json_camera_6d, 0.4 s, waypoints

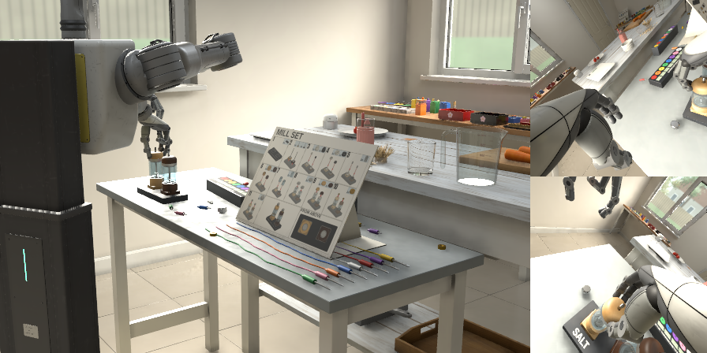R -372 -79 2174, 0 98 21, 60 -17 78, 42, tips 14 21 134, 26 79 135, 6 79 135, -11 47 60. L -441 -205 2370, 1 98 19, -99 3 -15, 61, tips 12 -12 134, 25 -89 135, 7 -89 135, -11 -44 71. Base. Camera 529, 0 -98 -22
{"right": {"position": [-0.372, -0.079, 2.174], "rotation": [-0.797, -0.125, 0.591, 0.604, -0.172, 0.778], "gripper": 0.042, "thumb": [0.014, 0.021, 0.134], "index": [0.026, 0.079, 0.135], "middle": [0.006, 0.079, 0.135], "ring": [-0.011, 0.047, 0.060]}, "left": {"position": [-0.441, -0.205, 2.370], "rotation": [0.151, 0.182, -0.972, -0.989, 0.034, -0.147], "gripper": 0.061, "thumb": [0.012, -0.012, 0.134], "index": [0.025, -0.089, 0.135], "middle": [0.007, -0.089, 0.135], "ring": [-0.011, -0.044, 0.071]}, "base": [0.000, 0.000, 0.000]}

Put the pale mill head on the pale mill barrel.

{"right": {"position": [-0.371, -0.078, 2.175], "rotation": [-0.797, -0.125, 0.591, 0.604, -0.172, 0.778], "gripper": 0.043, "thumb": [0.014, 0.020, 0.133], "index": [0.026, 0.080, 0.135], "middle": [0.006, 0.080, 0.135], "ring": [-0.011, 0.047, 0.060]}, "left": {"position": [-0.441, -0.205, 2.370], "rotation": [0.151, 0.183, -0.972, -0.989, 0.033, -0.147], "gripper": 0.061, "thumb": [0.012, -0.012, 0.134], "index": [0.025, -0.089, 0.135], "middle": [0.007, -0.089, 0.135], "ring": [-0.011, -0.044, 0.071]}, "base": [0.000, 0.000, 0.000]}
